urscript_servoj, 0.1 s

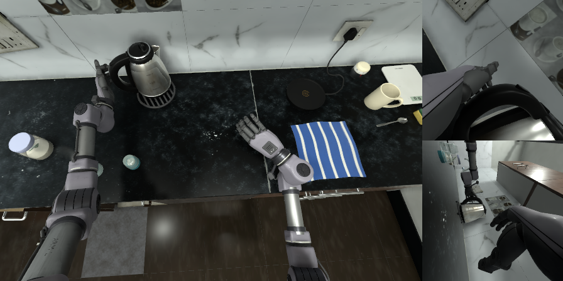R joints -6 7 93 -77 44 43, 507 -130 111, 85 29 -43, 6 77 63, 75, tips 15 2 124, 25 92 126, 5 92 125, -15 92 122, -37 91 109. L joints 29 24 60 119 -12 -7, 738 392 139, 80 -60 4, -60 -80 -1, 0, tips 64 -96 80, 24 -81 105, 5 -84 111, -14 -78 105, -33 -69 91. Torso joints 502. Base. Camera 216 2 730, 36 1 -93, 3 -100 0
servoj([-0.1106, 0.1301, 1.6308, -1.3372, 0.7684, 0.7579]) # right
rq_move(56) # right
set_thumb([0.015, 0.002, 0.124]) # right
set_index([0.025, 0.092, 0.126]) # right
set_middle([0.005, 0.092, 0.125]) # right
set_ring([-0.015, 0.092, 0.122]) # right
set_little([-0.037, 0.091, 0.109]) # right
servoj([0.4982, 0.4129, 1.0464, 2.0719, -0.2028, -0.1149]) # left
rq_move(255) # left
set_thumb([0.064, -0.096, 0.080]) # left
set_index([0.024, -0.081, 0.105]) # left
set_middle([0.005, -0.084, 0.111]) # left
set_ring([-0.014, -0.078, 0.105]) # left
set_little([-0.033, -0.069, 0.091]) # left
set_torso([0.502])
set_base([0.000, 0.000, 0.0000])

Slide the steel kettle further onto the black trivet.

set_little([-0.037, 0.092, 0.108]) # right
servoj([0.5077, 0.3926, 1.0257, 2.1977, -0.2074, -0.2776]) # left
set_index([0.024, -0.080, 0.105]) # left
set_ring([-0.014, -0.079, 0.105]) # left
set_little([-0.033, -0.070, 0.090]) # left
